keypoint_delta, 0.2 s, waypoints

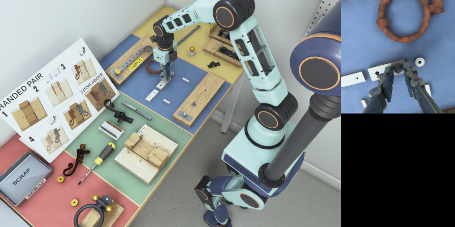R -25 1006 882, 1 100 0, 58 0 82, 22. Base. Camera 1045, 0 83 55, 100 1 0

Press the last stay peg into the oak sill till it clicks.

R500506500500500500500500500 B500500500
